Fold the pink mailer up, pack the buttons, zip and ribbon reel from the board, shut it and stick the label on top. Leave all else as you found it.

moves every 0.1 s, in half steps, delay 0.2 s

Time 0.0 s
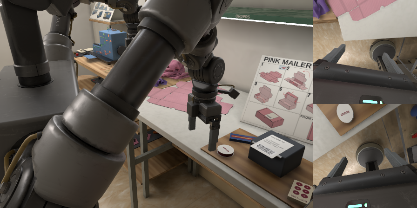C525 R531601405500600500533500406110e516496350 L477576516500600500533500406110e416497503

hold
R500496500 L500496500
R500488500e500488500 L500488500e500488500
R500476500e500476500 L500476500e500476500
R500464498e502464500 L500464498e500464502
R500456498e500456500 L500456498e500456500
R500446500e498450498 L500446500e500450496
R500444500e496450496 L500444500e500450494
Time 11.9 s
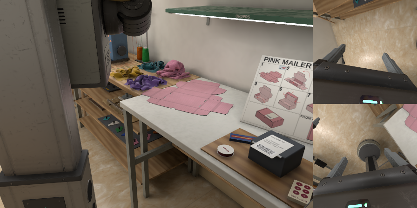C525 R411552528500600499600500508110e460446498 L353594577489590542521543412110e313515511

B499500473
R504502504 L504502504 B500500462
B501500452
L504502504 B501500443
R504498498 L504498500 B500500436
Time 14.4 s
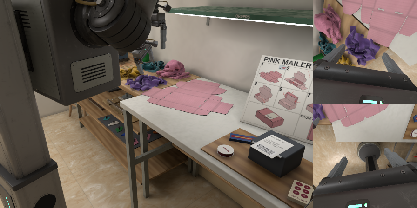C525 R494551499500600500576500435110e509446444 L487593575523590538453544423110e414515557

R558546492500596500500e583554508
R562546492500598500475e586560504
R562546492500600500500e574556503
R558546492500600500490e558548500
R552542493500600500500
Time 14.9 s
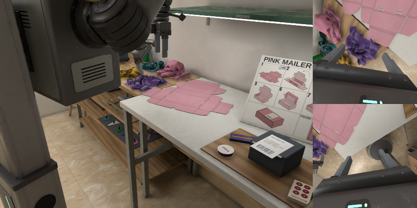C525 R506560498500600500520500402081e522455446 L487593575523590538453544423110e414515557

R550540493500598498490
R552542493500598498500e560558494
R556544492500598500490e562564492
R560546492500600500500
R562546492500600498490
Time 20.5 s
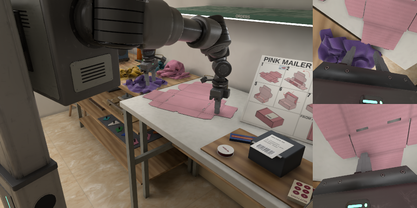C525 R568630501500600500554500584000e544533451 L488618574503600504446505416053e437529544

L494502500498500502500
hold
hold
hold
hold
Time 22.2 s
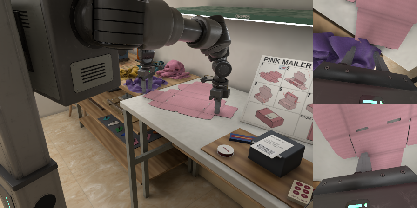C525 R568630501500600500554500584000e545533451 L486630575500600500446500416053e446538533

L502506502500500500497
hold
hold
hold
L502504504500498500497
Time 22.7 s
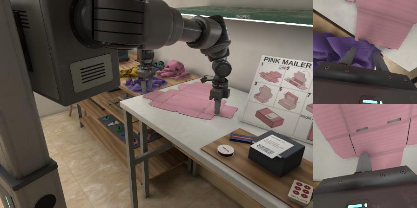C525 R568630501500600500554500584000e544533451 L486630575500600500446500416051e446539532

hold
L502504504502500500497
hold
L500506502500500500497
hold
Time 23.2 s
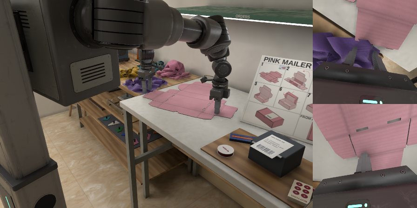C525 R568630501500600500554500584000e545533451 L486630575500600500446500416045e446539532

L502506502500500500497
hold
L502504502502500500497
hold
hold
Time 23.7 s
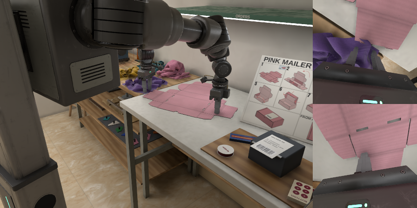C525 R568630501500600500554500584000e544533451 L486630575500600500446500416036e446539532

L500506504500500502497
L500506504500500502490
hold
L502506502500500500509
hold
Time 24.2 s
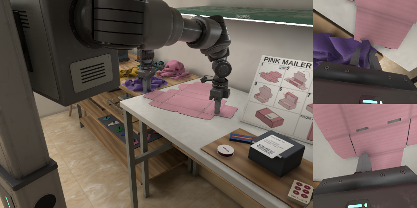C525 R568630501500600500554500584000e544533451 L486630575500600500446500416027e447539532

L502506502500500500497
L500504502502500500497
L500504502502500500497
L500506502500498500497
hold
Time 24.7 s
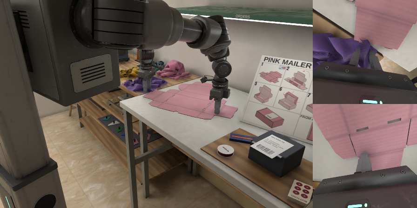C525 R568630501500600500554500584000e544533451 L486630575500600500446500416030e446539532

L502506502500500500497
hold
L502506502500500500497
hold
L502506502500500500497
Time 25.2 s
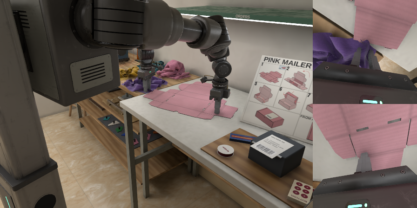C525 R568630501500600500554500584000e544533451 L486630575500600500446500416020e446539532

hold
L500506502502500502497
hold
L502506502
L502506502500500500500
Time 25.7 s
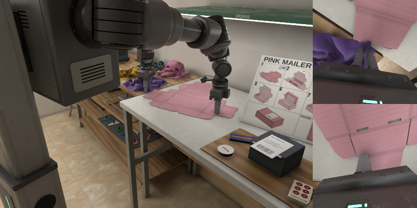C525 R568630501500600500554500584000e545533451 L486630575500600500446500416014e447539532

hold
hold
hold
L500504502500500500497
hold
L500504502500500500497
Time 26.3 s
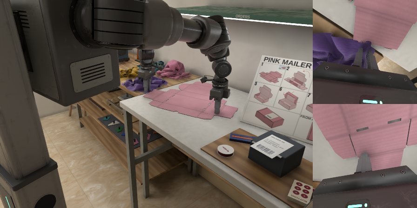C525 R568630501500600500554500584000e544533451 L486630575500600500446500416013e447539532

L502504502500500500497
hold
L502504500500500500497
hold
L500504500500500502497
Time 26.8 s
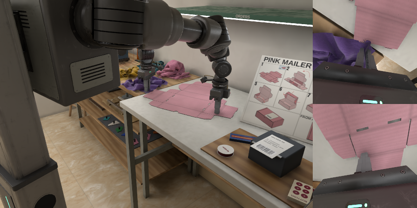C525 R568630501500600500554500584000e545533451 L486630575500600500446501416002e446539532

hold
hold
L500504500498500500506
hold
L498504504
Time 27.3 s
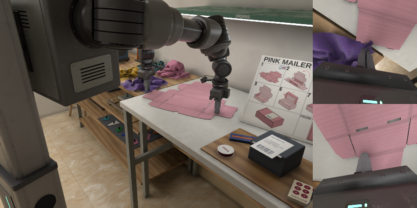C525 R568630501500600500554500584000e545533451 L486630575500600500446500416002e447539532

L493502509e487494515
L483500515
L476500526
L476500526
L482500523
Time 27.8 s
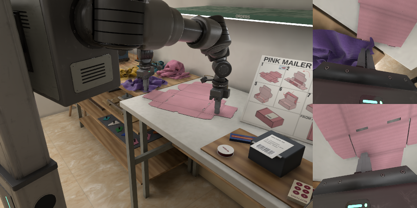C525 R568630501500600500554500584000e545533451 L483630577500600499446500416002e444538535

L485500519502498502500
L487502515
L489504513
hold
hold
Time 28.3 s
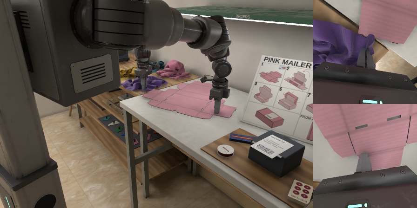C525 R568630502499600501554500584000e545533451 L481629580501600499446500416002e442538537

hold
R483484511504514506524 L496508506510500499500e460486537
R460458529511530513540 L505506508518500493500
R428450559521542519540 L520500503521500487500
R405468577525548518540 L524500498523500484500
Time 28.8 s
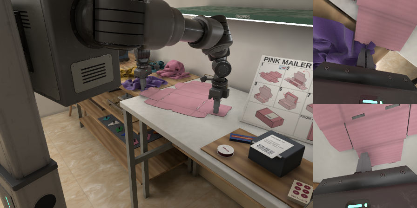C525 R565626504495600505561499579003e547530449 L481630581502600505446505416002e436536543

R394484589529552520540 L524500496523500484500
R394490591531552520540e505532484 L526500494523500484500
R394490593531554520529 L520500497517500489500
R392490591531552520523 L510502497508500493500
R390500594529550516500
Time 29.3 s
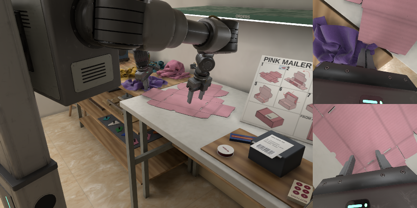C525 R542621523488595529587496549068e550533445 L486629580513597522448525418002e425535549

R390514594525544512500
R405526583519534509500
R424532565512524505500e435536540
R457530539506514502500
R481526515
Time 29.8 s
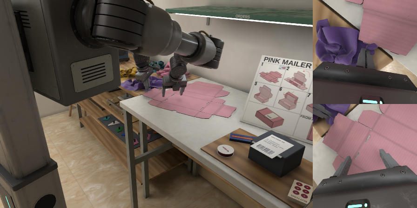C525 R516624545493585552599501512084e537548452 L487629580515596523449527419002e424535550

R498524502
R500520498 L500502500
R498512494 L504502506504500498500
R493512486 L511502511508500495500
R489512479 L515502517510500493500
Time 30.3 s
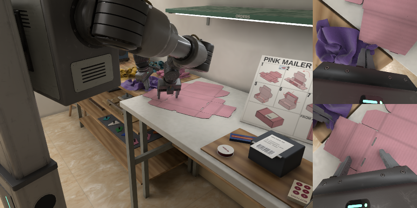C525 R513628547495584553600500510084e533550453 L487629580515596523449528419002e424535550

R486512471 L519502519512500493500
R486512469 L519502521514500493500
R486512471496498500500 L520504523514500493500
R490512475 L510504523510500493500
R493512478 L499504522
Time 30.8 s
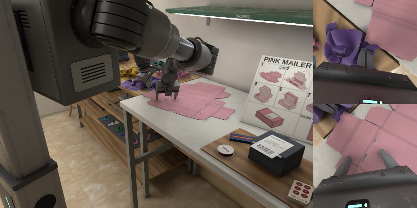C525 R511628543495584555600500509084e537552450 L490629584520593532450537422002e424536550

R495512484 L493506518
L493506515
hold
hold
hold
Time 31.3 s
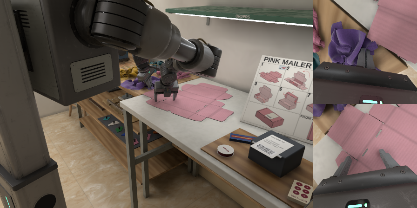C525 R509628540495584554600500510084e539553448 L491629587522591534451541423002e422537550

hold
R498492500498516500500 L508504499498520498500
R493476513502530500500 L520500493493536492500
R481466543508522499500 L533496490493534488500
R469474568512502499500e461486541 L537492489493520486500
R465494579512488501500 L542488491495510486500
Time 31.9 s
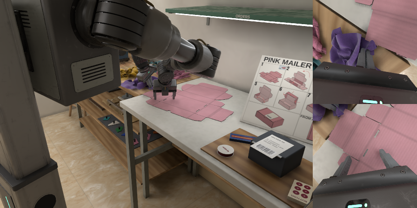C525 R508625543502583556600500497084e536553450 L494629587531591527441541431002e420536552

R473512572510484501500 L540486491497504488500
R483522545506490500500 L528492494500502494500
R493524518 L512496497
R498526502
R500526498 L500498500
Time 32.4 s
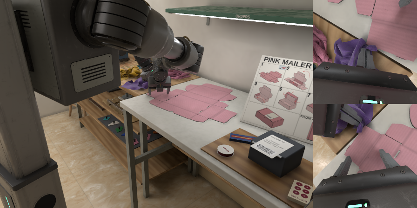C525 R502627557497579561600500505084e525553458 L501627585539589523440544432002e422537551

R500520498 L510500503
L521500509
L525500516
L525498520500500498500
L524498522
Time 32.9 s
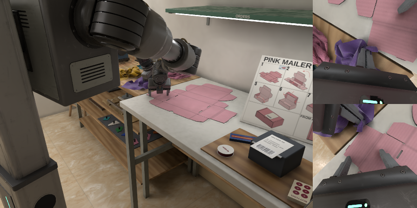C525 R502628557497578563600500504084e524554457 L504626586538589523440543433002e426537549

L517500519
L513500515
L507500512
L505500510
L505502508
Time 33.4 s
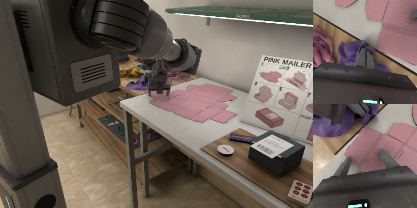C525 R502628557497578563600500504084e524554458 L508625590539589523440544433002e432538545

L504502506
hold
L500502504
hold
hold
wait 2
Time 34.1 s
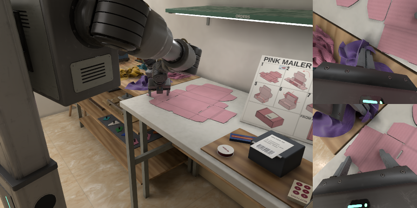C525 R502628557497578563600500504084e524554457 L508625591539589523440544433002e433538544

L500504504
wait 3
R496512494 L487506509498500504490
R489508491 L469508512497500508500
R475508482498498500500 L442510508495498514500
R458508473 L422512497493496520500
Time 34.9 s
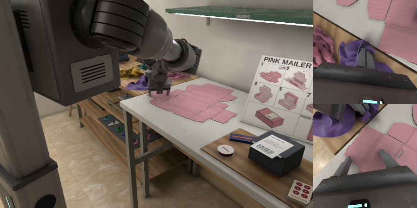C525 R502628557497578563600500504084e525554457 L506626592538590523440542432002e433538544

R439508462e505512490 L417512488493496522500e468480526
R427508455 L427512483493498520514
R421508451 L453510487495498514500
R420508449496498502500 L478506493496498506528
R419508451 L494502496
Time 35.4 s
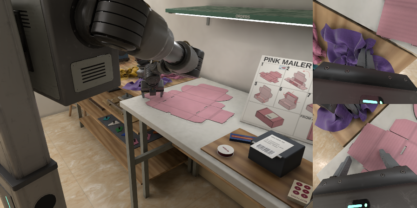C525 R490628550498578563600499505084e526557454 L489629590523596519436529429009e425534550

R421508453e484522497 L498500498498502500505
R427506459e484518499 L500478496496502498500
R437506464e484516499 L501452492494502494512
R454506473 L507426480489504493500
R469506480 L510422467485504493500
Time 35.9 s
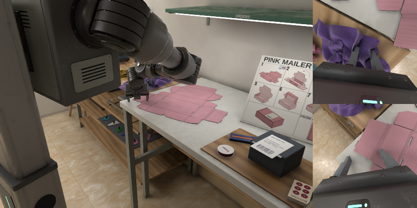C525 R473628539498578562600499505084e523561454 L487627589522596517435527429034e424533551

R483506487 L508444473488504495500
R489506493 L505476488
hold
L502500500
hold
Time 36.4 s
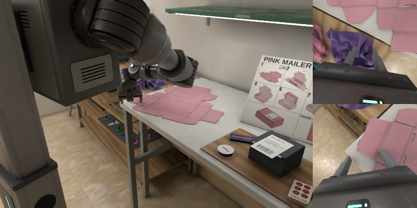C525 R466628535497578562600499506084e521564454 L489613584527596509435525428045e418525555

hold
hold
hold
L500498500
hold
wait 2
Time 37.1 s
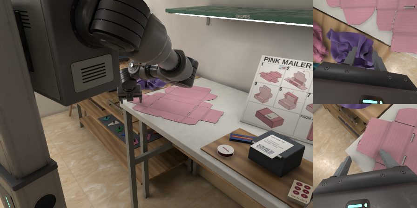C525 R466628535497579562600499505084e521564454 L489613584527596509435525428045e418524555

R507480491492476501478 L501502488504496500460
R523456480484454499463 L500504476508490499460
R561452460478448493500e574428497 L502506468512488499460
R594470432475454490460e583430482 L502504468512490499500
R617484418473460486472 L502504466512490499470
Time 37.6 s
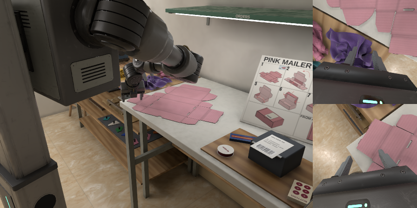C525 R471622532486584553596499528064e529556454 L489613580526595514439528426030e415525556

R624490411473464486474 L502506468512490499500
R624492411475466484500 L502506468512488499500
R626492411475464484488 L502506468510490499500
R624492411475466484500e559440460 L502506468510490499500
R626492411475466484488e553442460 L502506468512490499500
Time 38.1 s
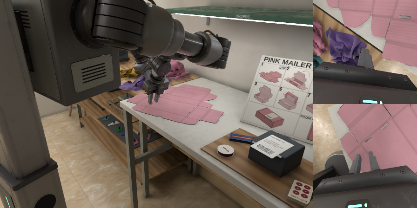C525 R500620511484594529582496557012e548543444 L490614572525593526446536424000e415527556

R628494411475466484500 L502508470512490499500
R628496413475466484500 L502512472510490499500
R629506415479468483500e537452461 L501522478508492499500e519510489
R623516422483472483500e532458464 L501528484
R602520437489478485500e524470470 L500526494
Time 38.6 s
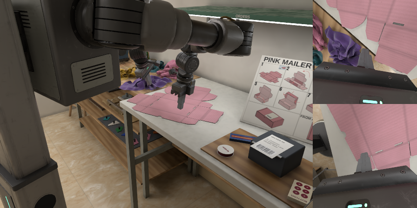C525 R531619490492599507562499579000e560531433 L490617565523590536452543423000e419529553

R571518457493484490500e515494479 L500524498
R537526479496492494500e503506492 L500530498
R512538495e494522502 L500540496500500500500
R498542504 L500542494
R496538506 L500536494
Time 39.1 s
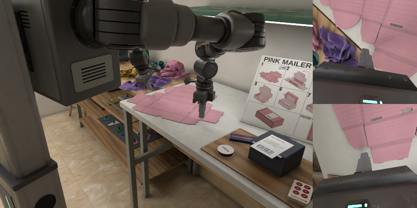C525 R547624480499600500552500585000e563528428 L490624564523590537453544424000e421532552

R490522503 L499522490500502500500
R484508495500504500500 L497508488500504500500
R469502486500506500500 L493504484500506500500
R460502477500510500500 L489504483500508500500
R460502473500510500500 L487504483498510500500
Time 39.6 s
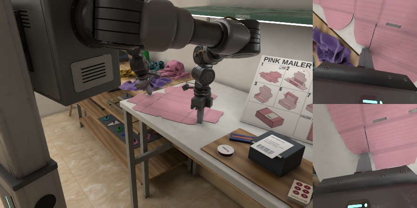C525 R544630481500600500553500585000e561533430 L490629562524590537452544424000e421537551

R464502474500508500500 L487504485498510502500
R462502472500508502500 L485504483498510502500
R452502465500512502500 L483504481498512502500
R431502453500516502500 L476504474498516502500
R418502445500518500500e498504502 L472504470498520502500
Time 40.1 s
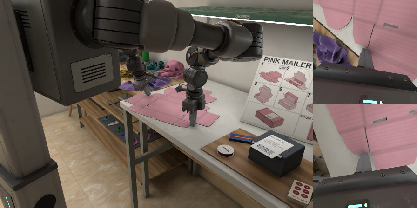C525 R536630474500600501560500580000e562535427 L488629559527589536447545428000e418536552

R431502455500516500500e495492514 L476504474498518502500
R450496469500510500500e495490514 L487500483498512500521
R451468489510504499500e497484512 L497482492496506500500
R436440506524498496500e494468524 L508462493490502503540
R405448524542494491500e472486554 L522462472476504506535
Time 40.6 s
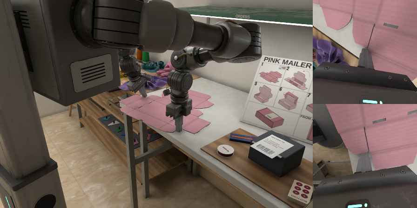C525 R520630464501600501569499572000e562535428 L483629554531590532438544435000e412536555

R382476540551494487500e432512597 L534480446462506507540
R369498547553494488500e391518634 L543496431454506507528
R375504549549494489500e348516653 L547500429454506507534
R394520537538496493500e342516631 L549504423455506509500
R416536526522498497500e370526589 L552508414455506509512
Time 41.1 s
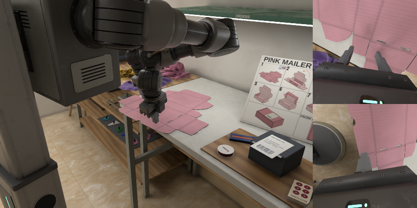C525 R492622473509591541563463568000e542535453 L492624542526596502433520428078e419532553

R449536513508500499500e423522541 L554516416466504506500
L551526430482502503500
L535532456494500500500
L517532481
L502524498
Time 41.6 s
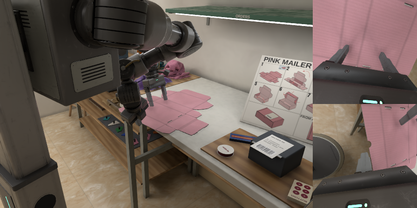C525 R480628476509586550563456565000e524538464 L504629524522595478430499428090e432538544

L498522498
R502502502
hold
hold
hold
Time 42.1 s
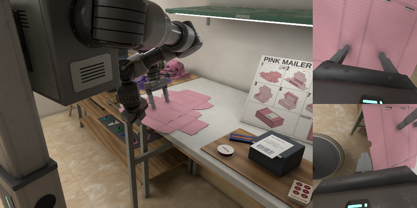C525 R479628476509586550562456565000e524538464 L504629524522595479431500428090e433539544

hold
R504502504
R506502504
hold
hold
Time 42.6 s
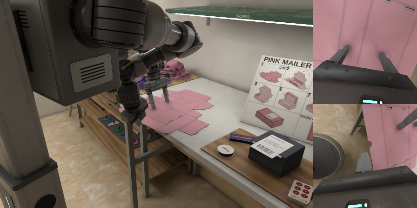C525 R480628476509586550562456565000e524539464 L504629524522595479431500428090e433539544

hold
R507528510500502500500
R515552517500504500500e543550455
R521544521e551546448
R523516520e543518461
